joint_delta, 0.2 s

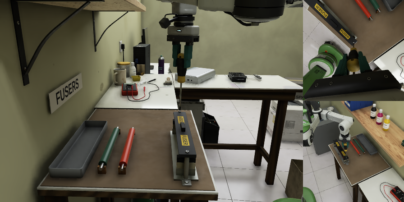R joints -65 82 87 126 -85 -97 61, 656 17 257, 0 0 -100, 84 -54 0, 31. Torso joints 424. Base. Camera 698 876 398, 7 -95 -31, -100 -7 0

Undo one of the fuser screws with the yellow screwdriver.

R501506503499497507795491
